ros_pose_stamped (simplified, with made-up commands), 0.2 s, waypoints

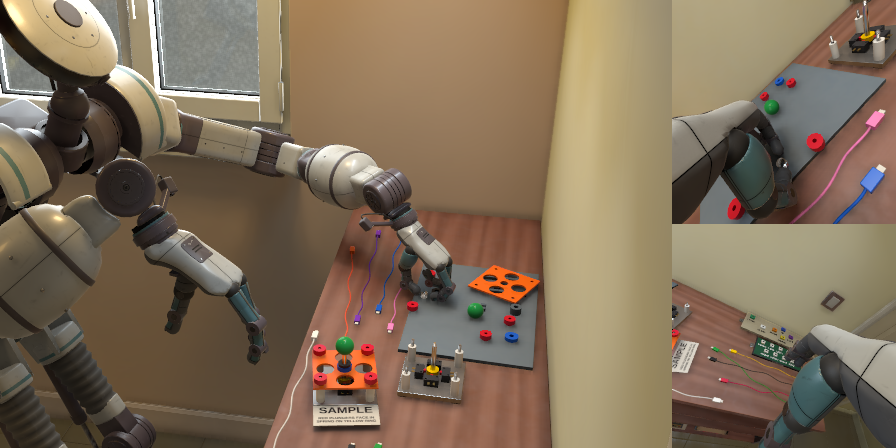R 618 -331 319, 0 0 -100, 100 0 0, 119, tips 21 -14 152, 30 130 154, 6 130 155. L 719 389 9, 0 0 -100, -99 12 0, 11, tips 24 -36 133, 26 -81 135, 8 -54 93. Base. Camera 1216 -1279 1059, -35 82 -45, 92 40 1
right_pose: {position: {x: 0.6182, y: -0.3309, z: 0.3187}, orientation: {x: 0.707, y: 0.707, z: 0.000, w: 0.000}}
right_gripper: {position: 0.1190}
right_thumb: {thumb_x: 0.0213, thumb_y: -0.0135, thumb_z: 0.1519}
right_index: {index_x: 0.0300, index_y: 0.1296, index_z: 0.1536}
right_middle: {middle_x: 0.0057, middle_y: 0.1302, middle_z: 0.1545}
left_pose: {position: {x: 0.7186, y: 0.3892, z: 0.0093}, orientation: {x: -0.662, y: 0.749, z: 0.000, w: 0.001}}
left_gripper: {position: 0.0113}
left_thumb: {thumb_x: 0.0245, thumb_y: -0.0360, thumb_z: 0.1330}
left_index: {index_x: 0.0259, index_y: -0.0812, index_z: 0.1350}
left_middle: {middle_x: 0.0083, middle_y: -0.0540, middle_z: 0.0928}
base: {forward: 0.0000, left: 0.0000, turn_left: 0.000}

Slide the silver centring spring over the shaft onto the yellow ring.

right_pose: {position: {x: 0.6180, y: -0.3309, z: 0.3190}, orientation: {x: 0.707, y: 0.707, z: 0.000, w: 0.000}}
left_pose: {position: {x: 0.7184, y: 0.3898, z: 0.0079}, orientation: {x: -0.662, y: 0.749, z: 0.000, w: 0.001}}
left_gripper: {position: 0.0114}
left_thumb: {thumb_x: 0.0244, thumb_y: -0.0359, thumb_z: 0.1330}
left_index: {index_x: 0.0259, index_y: -0.0813, index_z: 0.1350}
left_middle: {middle_x: 0.0080, middle_y: -0.0540, middle_z: 0.0921}
base: {forward: 0.0000, left: 0.0001, turn_left: 0.000}
